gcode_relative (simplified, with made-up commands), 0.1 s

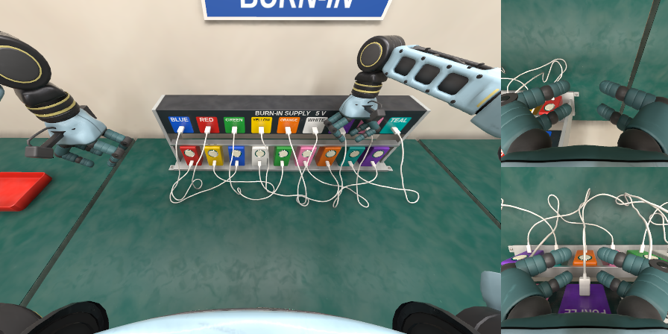R 519 -289 176, -20 -1 -98, 0 100 -1, 29, tips 19 -23 109, 19 23 109, -19 24 109, -19 -24 109. L 401 346 211, 0 0 -100, -1 100 0, 34, tips 19 25 110, 19 -25 109, -19 -25 109, -19 25 110. Base. Head 0 50. Camera 132 1 517, 64 0 -77, 0 -100 0

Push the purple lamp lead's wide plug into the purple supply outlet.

T1 G91 G1 X-10.4 Y-0.2 Z1.5 A0.2 B-1.8 C0.0 S33.9
T1 M100 (middle) 0.0 -2.3 0.6
T1 M100 (ring) 0.0 1.1 0.0
T2 G91 G1 X-0.6 Y0.1 Z0.2 A0.0 B0.0 C0.0 S33.8
